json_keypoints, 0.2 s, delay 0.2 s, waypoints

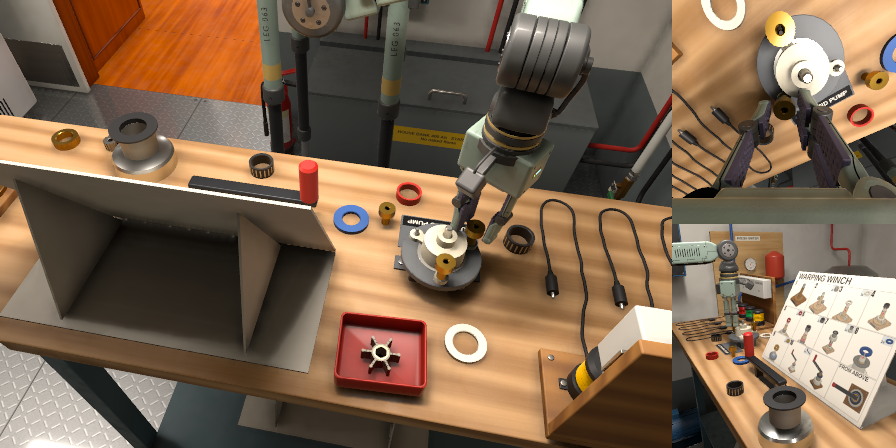R 632 304 91, 0 0 -100, -54 -84 0, 30. Base. Camera 1083 185 587, -63 -10 -77, -18 98 2
{"arm": {"points": [631.2, 304.0, 210.6, 645.1, 325.0, 90.6, 617.9, 282.6, 90.7]}, "base": [0.0, 0.0, 0.000]}

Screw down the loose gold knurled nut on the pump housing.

{"arm": {"points": [631.3, 304.0, 211.0, 637.1, 312.3, 91.0, 626.0, 295.2, 91.0]}, "base": [0.0, -0.7, 0.000]}
